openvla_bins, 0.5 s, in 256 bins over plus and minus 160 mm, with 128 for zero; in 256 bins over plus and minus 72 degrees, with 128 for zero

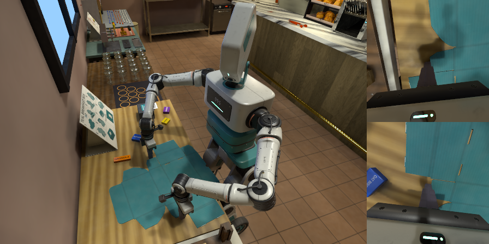R -198 208 1311, -1 76 65, 45 58 -68, 0. L -6 445 1024, 0 78 63, -46 -55 69, 0. Base. Camera 1008, 0 -77 -64

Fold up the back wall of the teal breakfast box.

117 116 112 128 129 128 0 110 112 117 128 129 129 0 128 128 128
